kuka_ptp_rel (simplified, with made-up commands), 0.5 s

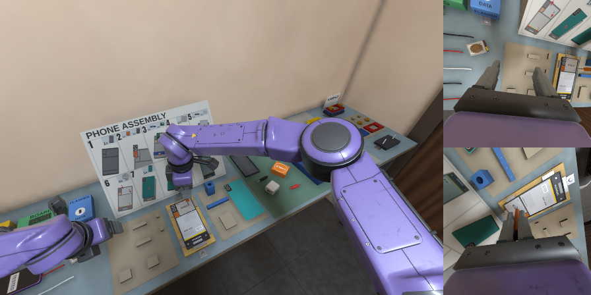R joints 104 8 64 73 86 86 128, 548 -2 905, 0 0 -100, -100 8 0, 11. L joints 141 55 26 136 47 57 85, 456 224 909, 49 -3 -87, 22 -96 15, 70. Torso joints 727. Base. Camera 132 -19 1450, 73 -17 -66, -22 -97 0

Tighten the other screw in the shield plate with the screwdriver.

R: PTP_REL {A1 -0.25, A2 -1.87, A3 -0.15, A4 -2.30, A5 0.32, A6 0.18, A7 -43.20}
R: GRIP(0.0)
